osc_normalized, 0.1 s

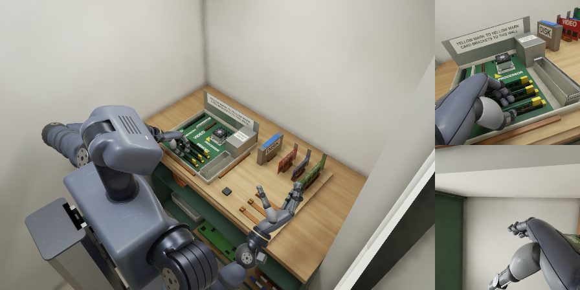R 422 -193 341, 44 58 68, 82 -56 -5, 96, tips 15 -12 123, 21 106 124, 4 106 125, -13 107 122, -28 104 102. L 431 323 72, 16 -41 -90, -98 -12 -12, 13, tips 15 -33 124, 23 -61 125, 6 -61 126, -10 -41 63, -22 -40 58. Base. Camera -61 -488 1088, 45 53 -72, 75 -66 -2

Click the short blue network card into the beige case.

[0.000, 0.000, 0.000, 0.000, 0.000, 0.000, -1.00, 0.000, 0.000, 0.000, 0.000, 0.000, 0.000, 0.000, 0.000, 0.000, 0.000, 0.000, 0.000, 0.000, 0.000, 0.000, 0.003, -0.004, 0.109, 0.000, 0.000, 0.000, 0.74, 0.000, 0.000, 0.000, 0.000, 0.000, 0.000, 0.000, 0.000, 0.000, 0.000, 0.000, 0.000, 0.000, 0.000, 0.000, 0.000, 0.000, 0.000]
